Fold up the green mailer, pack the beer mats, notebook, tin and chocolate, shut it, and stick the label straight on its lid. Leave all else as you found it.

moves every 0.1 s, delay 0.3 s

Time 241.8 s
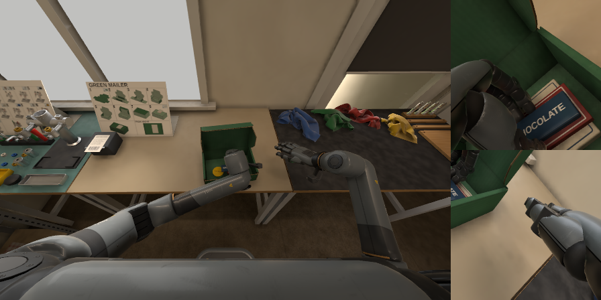C551 R569638343497600508457491590028t558603574i533643597m506652602r478644597e589612234 L511654354500600500506500400033t517483624i525433625m506433625r486434621e435611281 E500552

Lt500504500i500495500m500495500r500495500
L500497500t500508500i501488500m500488500r499488500
L500481500i501488500m500487500r499488500
L499464497t500503500r499489500
L493459484
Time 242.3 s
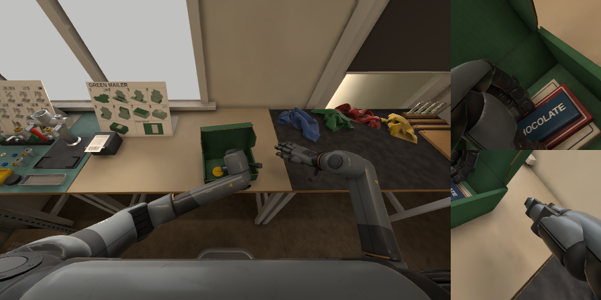C551 R569638343497600508457491590028t558603574i533643597m506652602r478644597e589612234 L511654354500600500506500400041t517486624i526428625m506428625r485429621e435611281 E500552

L485463470t500499500e484503491
R496501498500498500500 L472475464e472504482
R490502495501494500500 L459488465
R480506490502487501500 L450497471499502501500
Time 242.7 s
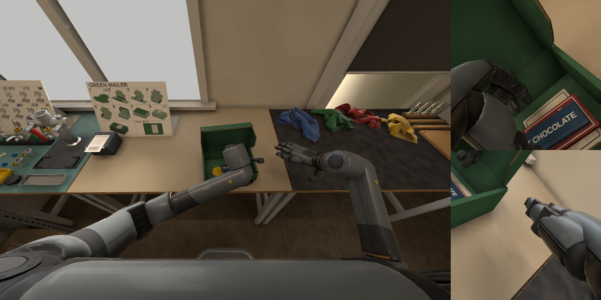C551 R569638342496600508457491590028t558603574i533643597m506652602r478644597e589613234 L509639349501600500506500400057t517491624i527418625m506417625r484417621e431612279 E500552

R470510486502480502500 L445500479499504501500
R465512485502477503500 L442501486500506500500e446484465
R465513484502477503500 L441501492500508500500e444475465
R465512484502477503500 L441501497499510501500
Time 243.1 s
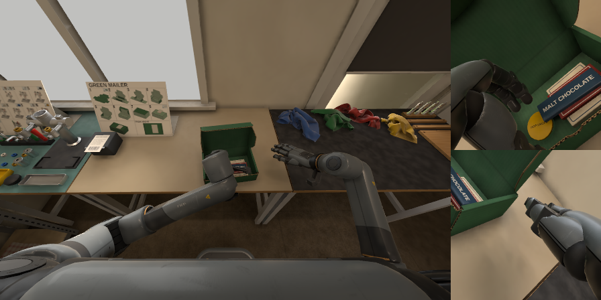C551 R562640340494599509445489583028t558603574i533643597m506652602r478644597e589612232 L490634336500600500504500400057t517490624i527418625m506416625r484417621e413612265 E500552

R465512484502477503500 L442502501499511501500
R469511486502479502500 L450503508501511500500
R474509488501482502500 L459504514502511499500
R478507491501485502500 L468504517503510499500
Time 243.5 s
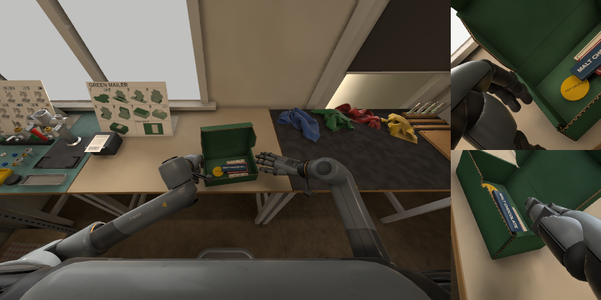C551 R547645332486599509420483558028t558603574i533643597m506652602r478644597e588613232 L465635333500600499490499400057t517490624i527418625m506416625r484416621e390598250 E500552

R482507492501488502500 L474503517504508500500
R489504495500493501500 L485502511503505500500
L495501503
hold
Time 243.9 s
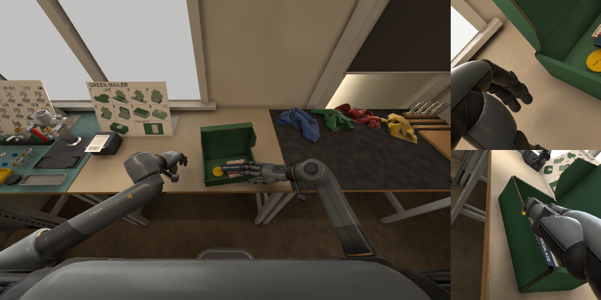C551 R535649327481598507408480535028t558603574i533643597m506652602r478644597e587614235 L448636339501600503474503403057t517490624i527418625m506416625r484416621e381587245 E500552

hold
Li500499500
Lt513493501i501491499m500497500
Lt541472494i503473495m500480501r499491500
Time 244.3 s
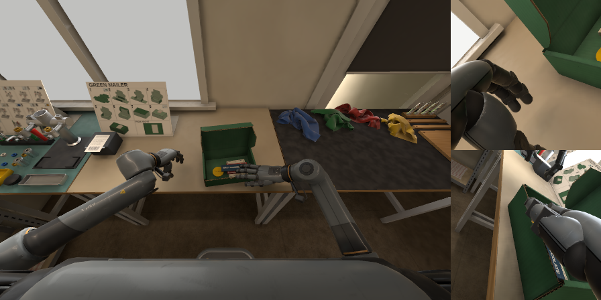C551 R533650326480598507407479531028t558603574i533643597m506652602r478644597e587614236 L445637341501600505471505404057t517490624i527418625m506416625r484416621e380586245 E500552

Lt554449479i505456485m500455494r498475499
Lt539433462i505456478m500448486r496459490
Lt499431455i503473483m500454477r496457482
Lt484454469i502487489r497466479
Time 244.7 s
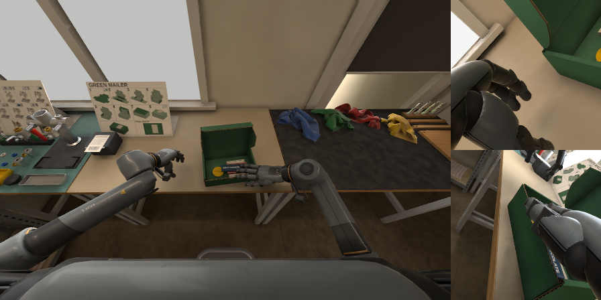C551 R534650326480598506407479531028t558603574i533643597m506652602r478644597e587614236 L445637341501600505471505404057t546475623i529399623m506404627r484411622e380586245 E500552

Li501492492m500489490
Lt493494497i501494493m500496495r499491491
R500501500 L500498500t497498499
R500506500 L503483504499501500500
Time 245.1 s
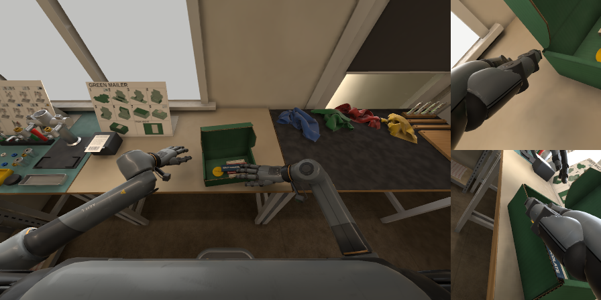C551 R534650326480598506407479531028t558603574i533643597m506652602r478644597e587614236 L445637341501600505471505404027t561399575i533361601m506349604r478359601e380586245 E500552

R500512500 L505466509497502501500t499500500
R500514501 L507458511496502501500
R500514501 L507457511496502501500e495482528
R500511500 L506460510496502501500
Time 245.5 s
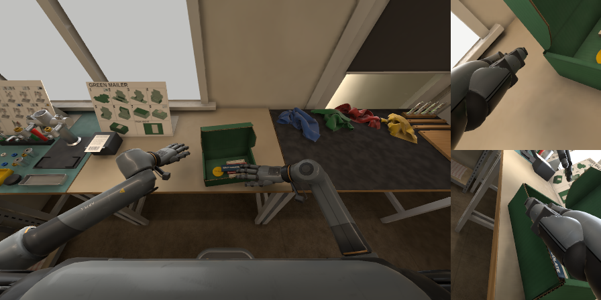C551 R534652326480598506407479531028t558603574i533643597m506652602r478644597e587614236 L446632342501600504470504405028t558397574i533358596m506347601r478356597e379583250 E500552

R500508500 L505464509497501501500
R500506500e495502499 L505465508497501501500
R500506500 L505467508497501501500
Rm500499501 L504479506
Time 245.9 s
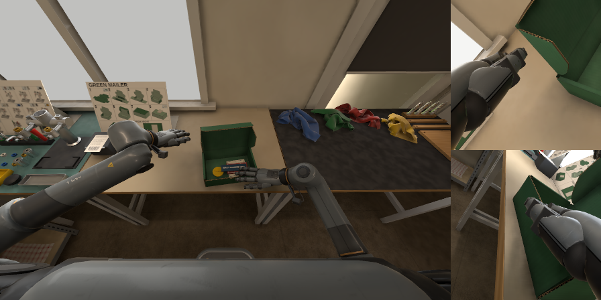C551 R533657326480598506407479531028t558603574i533643597m506652602r478644597e586614235 L449614346499600498468498405029t558397574i533357596m506347601r478355597e378577261 E500552

Rm500499502 L502492502
hold
R500501499
L502500501
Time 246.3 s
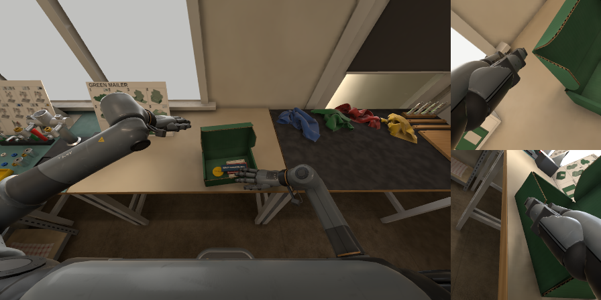C551 R533659326480598507407479531029t558603574i533643597m506654600r478644597e584615235 L451603349498600495467494406029t558397574i533357596m506347601r478355597e379574267 E500552

L520500506498499500500
R500503500m500497504 L541499512496498501500
Rm500497504 L553499515496498502500
R501503500 L555500515496498502500
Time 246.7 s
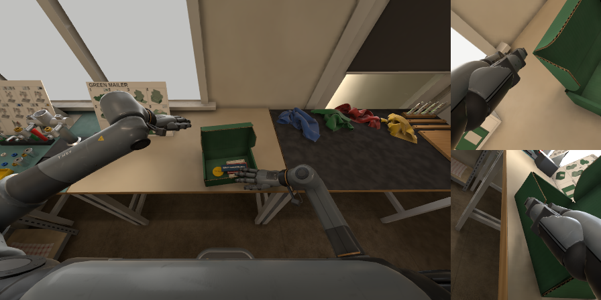C551 R533659327480598507408479532030t558603574i533643597m506655599r478644597e584615235 L452603349498600494467494406029t558397574i533357596m506347601r478355597e381575271 E500552

R501503499m500497504 L551508510497498501500
L545517506498498500500
Rm500496505 L531521498500499499500
Rm500495506 L518520490502500499500
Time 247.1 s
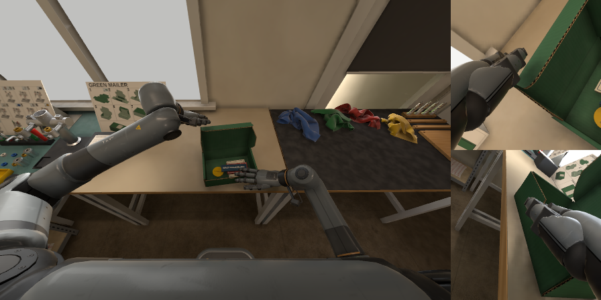C551 R533659327479598507408478531030t558603574i533643597m506656598r478644597e584615235 L474603355496599487470487405029t558397574i533357596m506347601r478355597e397580292 E500552

Rm500495506 L508518484503500499500
Rm500495506 L504516482503501499500t501500500i500501502
Rm500494506 L503512480503501499500i500501502
Rm500494507 L503509478503500499500t499499500
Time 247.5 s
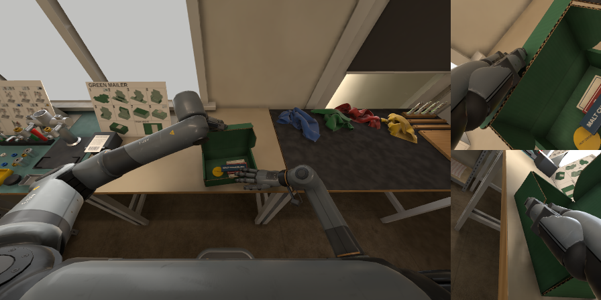C551 R533659327479598507408478532030t558603574i533643597m506655599r478644597e584615235 L486612352497599489472488405029t558397574i533357595m506347601r478355597e402585293 E500552

Rm500493507 L503510478502500500500
L502510480501500500500t499500500i500504504
L501510483501500500500t501500500i499504505
Rm500494506 L501511485501500500500t499500500
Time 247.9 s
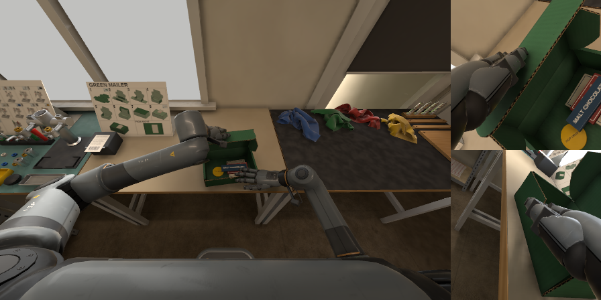C551 R533659327479598507408478532029t558603574i533643597m506654600r478644597e584615235 L488615345499600494472494404030t559397574i534355594m506347601r478355597e400589288 E500552

Rm500494506 L501511487501501501500t499500500i499504505
L501510488500500501500t499500500
L501509491499500500500
L500507495i499506508
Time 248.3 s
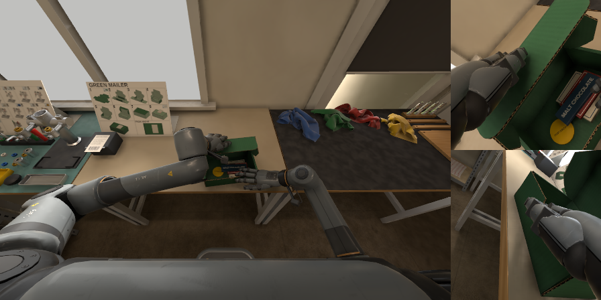C551 R533659327479598507408478532027t558603574i533643597m506651603r478644597e584615235 L489619338500600500471500404029t558397574i534355593m506347601r478355597e398591283 E500552

Rm500496504 Li499507508
Rm500497504
Rm500497503 L499505499497501502500
Rm500497503 Li499508509e499497503
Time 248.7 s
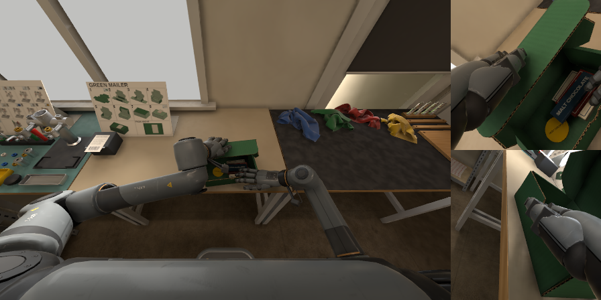C551 R533659327479598507408478532027t558603574i533643597m506650604r478644597e584615235 L489620336502600501472502404030t558397574i534353592m506347601r478355597e398592281 E500552

R502500499m500498503 L499505498
R506491497500500499500m500498503 Li499508509
R511482496m500501500 Li499508509
R518480498500499500500m500502497 Li499508509
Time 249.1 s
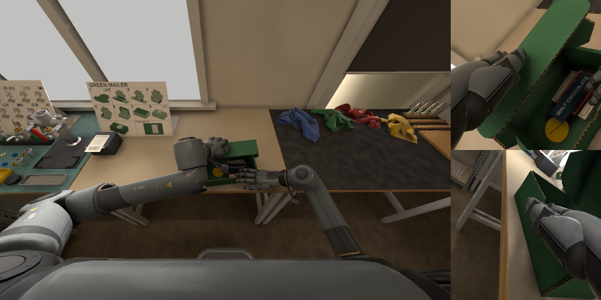C551 R533659327480598507408478532027t558603574i533643597m506650604r478644597e584615235 L489620336501600501472502404029t558397574i534356594m506347601r478355597e397591282 E500552

R526484501500498500500m500503496
R535489505500496500500m500502497
R541494509499495500500m500502498 Li499505505
R542494513499494500500e513493519 L500501501
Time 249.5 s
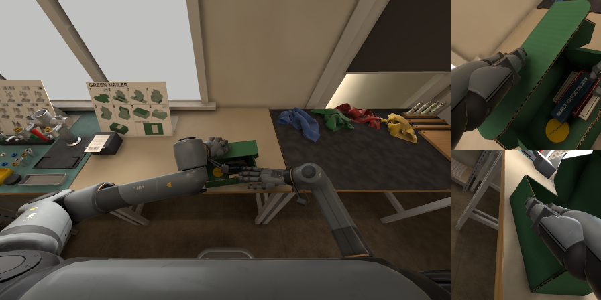C551 R541652326480598507407479530028t558603574i533643597m506651603r478644597e589613234 L489620335501600500471500404027t558397574i533361601m506347601r478355597e397591282 E500552

R538492518500494499500
R530489526500494499500 L499501502i500501501
R521487532500493499500 L499500502499501501500i500500499
R508485538500494500500 L499499503i500499499
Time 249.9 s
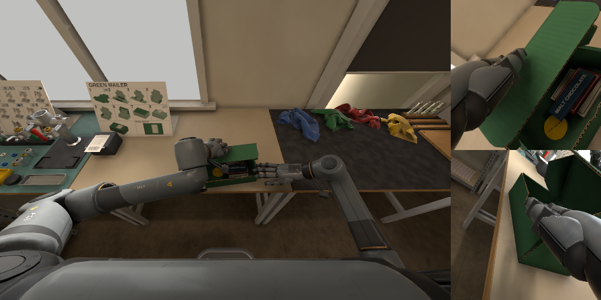C551 R559649331479598505405479522029t558603574i533643597m506653601r478644597e595609242 L489621335500600499471499404025t558397574i532364604m506347601r478355597e397591282 E500552

R497485537500497500500 L499499503i500498498
R489490524 L499499503499500500500i500498498
R486496509500499499500 L499499502i500496495
R487499500 Li500497497
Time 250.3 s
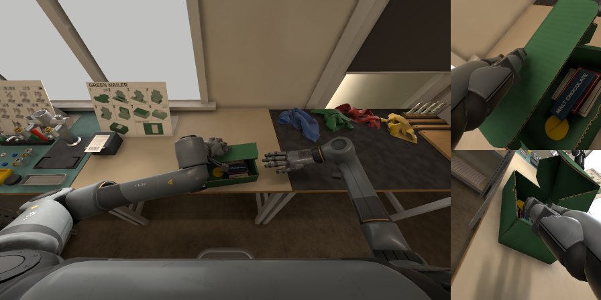C551 R564643345479598503403478515029t558603574i533643597m506653601r478644597e597605260 L489620336499600499471498404026t558397574i533363602m506347601r478355597e398591283 E500552

R491499499 Li500497497
R493500499e495505498
R493500499 Li500499499
hold
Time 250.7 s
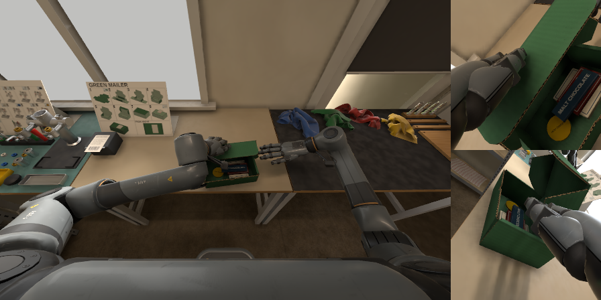C551 R559641349480598502403479514029t558603574i533643597m506653601r478644597e596605263 L489620337499600498471498404028t558397574i533358597m506347601r478355597e398591283 E500552

hold
hold
R501503496 L502504495501500500500
R502506493 L503509489503499499500
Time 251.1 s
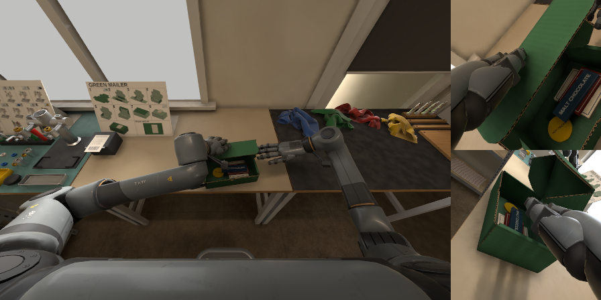C551 R557641349480598503403479514029t558603574i533643597m506653601r478644597e595606263 L489620337500600498471498404029t558397574i533356595m506347601r478355597e398591283 E500552

R503508493 L503512486505499499500i500501501
R502508494 L503513485505499499500
R502510494 L503514486504500499500i500502502
R503510494 L503515488504500499500i500503503
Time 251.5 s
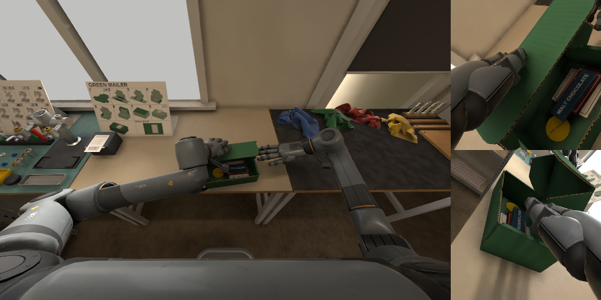C551 R558643347479598503403479514029t558603574i533643597m506653601r478644597e595607261 L490623334501600502472503404029t558397574i534356594m506347601r478355597e397593280 E500552

R508506489 L502513490503500499500
R513499483500501500500 L502512492502500500500
R514492473500503500500 L501510494502500500500i500502503
R511486466500504500500 L501508495502500500500i500501502
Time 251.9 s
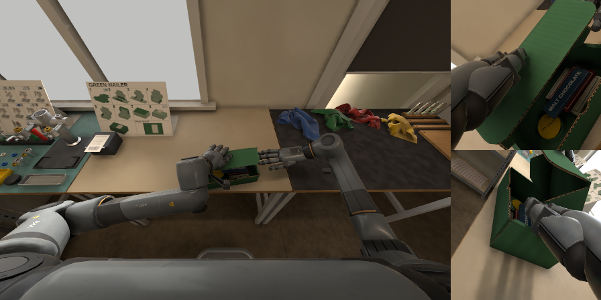C551 R559647344479598503403479514029t558603574i533643597m506653601r478644597e596608257 L491628329503600508473509404029t558397574i533357596m506347601r478355597e397596274 E500552

R507483462500504500500e505498459 L500507495i500502503
R502481461500505500500e502497458 L500508496501500500500i500502502
R489482466499505500500e498497462 L500507497
R477484472499505500500 L500506497501500500500i500501501
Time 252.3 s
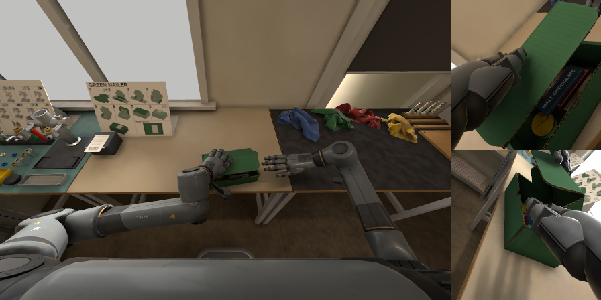C551 R564641329480598504404479519029t558603574i533643597m506653601r478644597e599607242 L491631327503599512473513404028t558397574i533357597m506347601r478355597e396597272 E500552

R472490481500504500500 L500505498
R472497489500503501500 L500504498501500500500
R474503495
R476506499 L500502500
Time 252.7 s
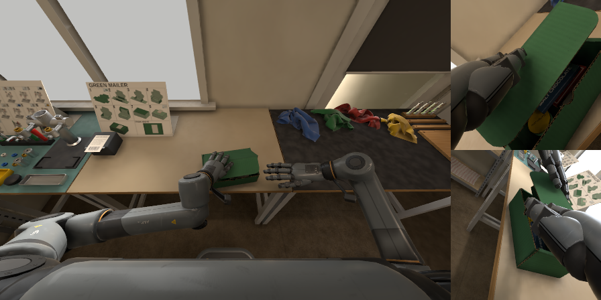C551 R556635317481598506406480526029t558603574i533643597m506653601r478644597e597606227 L492634326504599514473515405028t558397574i533357596m506347601r478355597e396598270 E500552

R476506500500501500500 L500502500
R477505500
R486503499
R496501500
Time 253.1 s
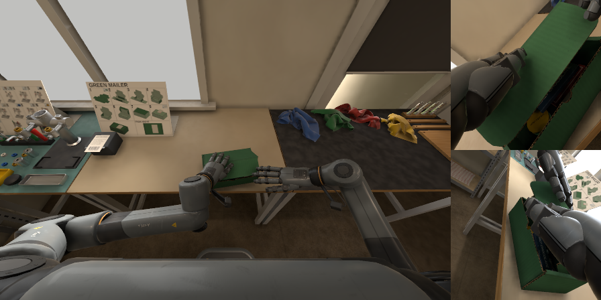C551 R545637316480598506406479528029t558603574i533643597m506653601r478644597e594608226 L492634325504599515474515405029t558397574i533357596m506347601r478355597e396599269 E500552

hold
L500501499
R500501500
R500507502500499500500
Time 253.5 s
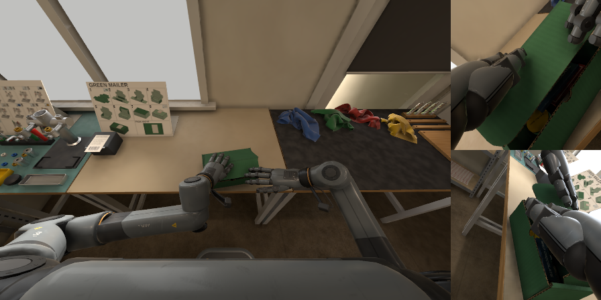C551 R542638316481598506406480528029t558603574i533643597m506653601r478644597e593608226 L492635325504599515473515405029t558397574i533357596m506347601r478355597e396599269 E500552

R501513504500498500500e495504504 L500502500500501500500
R501515505 L500503499
R500515505 L500503498501500500500
R499512505 L501504498
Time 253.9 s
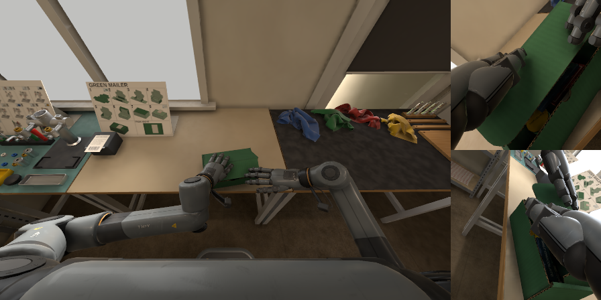C551 R542640316480598506406479527029t558603574i533643597m506653601r478644597e592609227 L492635325504599515473515405028t558397574i533357596m506347601r478355597e396598269 E500552

R499510505 L501504499501500499500
R499508505 L500503499e498499500
R499507505 L500503499e499499501
L500502499
